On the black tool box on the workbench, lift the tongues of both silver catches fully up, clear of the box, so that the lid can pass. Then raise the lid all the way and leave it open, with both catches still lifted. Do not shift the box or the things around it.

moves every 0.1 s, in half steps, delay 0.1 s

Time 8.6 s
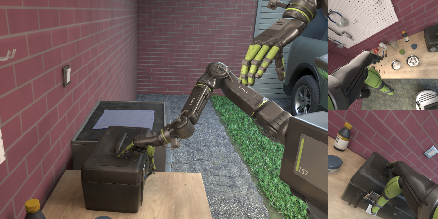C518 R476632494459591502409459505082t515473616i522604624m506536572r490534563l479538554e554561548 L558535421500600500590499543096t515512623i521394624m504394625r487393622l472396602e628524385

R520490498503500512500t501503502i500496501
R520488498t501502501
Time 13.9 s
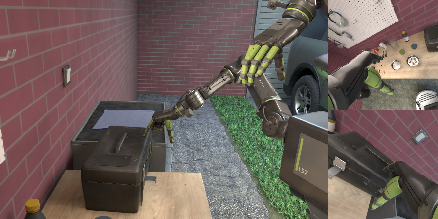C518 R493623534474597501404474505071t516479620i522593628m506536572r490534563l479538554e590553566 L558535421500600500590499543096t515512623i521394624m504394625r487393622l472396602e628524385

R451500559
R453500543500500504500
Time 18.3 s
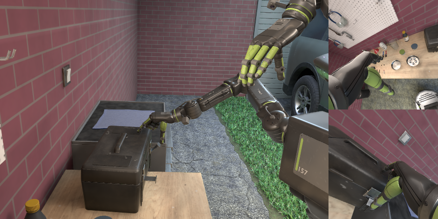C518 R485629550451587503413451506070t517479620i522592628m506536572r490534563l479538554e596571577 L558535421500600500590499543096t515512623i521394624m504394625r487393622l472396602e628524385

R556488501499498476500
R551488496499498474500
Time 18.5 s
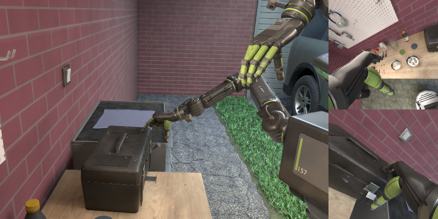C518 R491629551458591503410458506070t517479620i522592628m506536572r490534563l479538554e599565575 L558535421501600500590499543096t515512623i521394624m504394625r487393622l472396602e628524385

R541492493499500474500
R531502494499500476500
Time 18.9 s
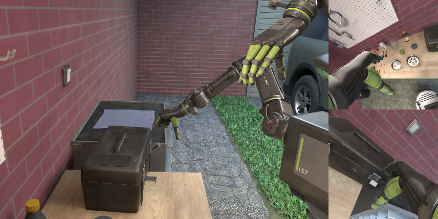C518 R502628551475597502403475506070t517479620i522592628m506536572r490534563l479538554e599545562 L558535421500600500590500543096t515512623i521394624m504394625r487393622l472396602e628524385

R506534499499500494500
R504534500
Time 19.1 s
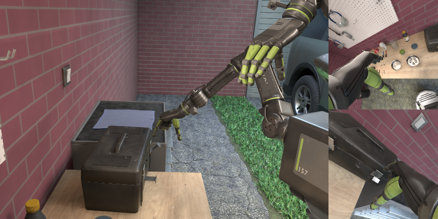C518 R503630551481598502402480506070t517479620i522592628m506536572r490534563l479538554e596542559 L558535421500600500590499543096t515512623i521394624m504394625r487393622l472396602e628524385

R504530500500500498500
R504526498
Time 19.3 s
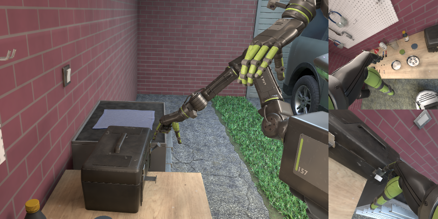C518 R503634551482598501402482506070t517479620i522592628m506536572r490534563l479538554e595546562 L558535421501600500590499543096t515512623i521394624m504394625r487393622l472396602e628524385

R504526498
R504530498
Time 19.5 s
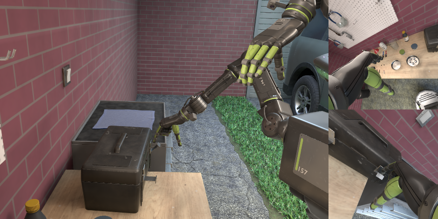C518 R503638551483599501402483506070t517479620i522592628m506536572r490534563l479538554e594548564 L558535422501600500590499543096t515512623i521394624m504394625r487393622l472396602e628524385

R506534497
R510536497
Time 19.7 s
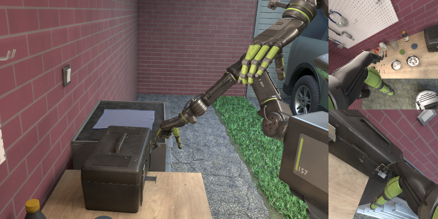C518 R504640551483599501402483506070t517479620i522592628m506536572r490534563l479538554e594552567 L558535421500600500590499543096t515512623i521394624m504394625r487393622l472396602e628524385

R514534498
R516534498i500494501
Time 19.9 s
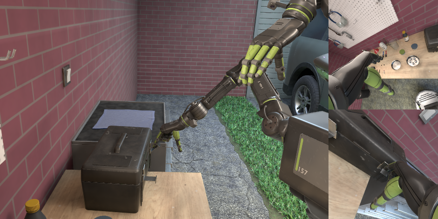C518 R504645551482598501402482506073t517479620i522598626m506536572r490534563l479538554e595556570 L558535421501600500590499543096t515512623i521394624m504394625r487393622l472396602e628524385

R514536498i500491502
R514532498
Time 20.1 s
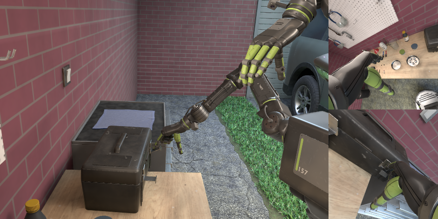C518 R505647551482598501402482506074t517479620i522600626m506536572r490534563l479538554e596560572 L558535421500600500590499543096t515512623i521394624m504394625r487393622l472396602e628524385

R516526498
R512522497i500487503
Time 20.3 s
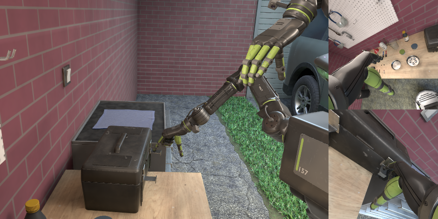C518 R506650550481598501402481506075t517479620i522602625m506536572r490534563l479538554e597563573 L558535421500600500590500543096t515512623i521394624m504394625r487393622l472396602e628524385

R508520499499500494500
R506518499
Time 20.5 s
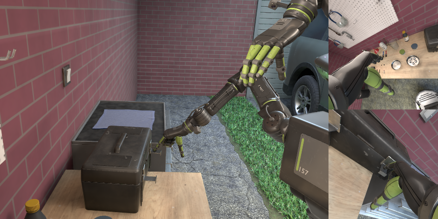C518 R507650550480598501402480506077t517479620i522606624m506536572r490534563l479538554e597564574 L558535421500600500590500543096t515512623i521394624m504394625r487393622l472396602e628524385

hold
R506514497501500492500
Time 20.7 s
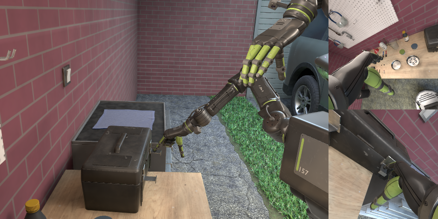C518 R507650551479598501402479506077t517479620i523606624m506536572r490534563l479538554e598565574 L558535421500600500590500543096t515512623i521394624m504394625r487393622l472396602e628524385

R509498495501500494500
R511480493500500498500
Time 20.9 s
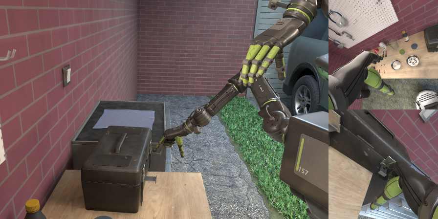C518 R507650550479598501402479506077t517479620i523606624m506536572r490534563l479538554e598565574 L558535421500600500590500543096t515512623i521394624m504394625r487393622l472396602e628524385

R512460485501500508500i500487503
R509444477502500516500
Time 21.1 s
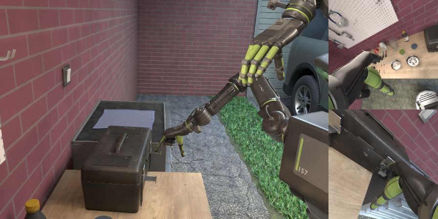C518 R508649550479598501403479506072t517479620i522596627m506536572r490534563l479538554e600563574 L558535422501600500590499543096t515512623i521394624m504394625r487393622l472396602e628524385

R504444466503500523500e533514508
R497454457503500527500e522534515
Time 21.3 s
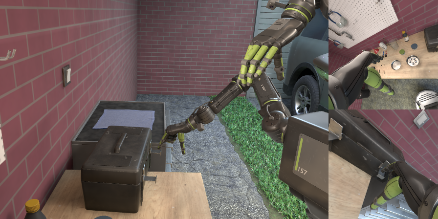C518 R508645549474597501404474506070t517479620i522591628m506536572r490534563l479538554e604563574 L557535422501600500590499543096t515512623i521394624m504394625r487393622l472396602e628524385

R492462453502500530500e510552519
R488468450502500532500
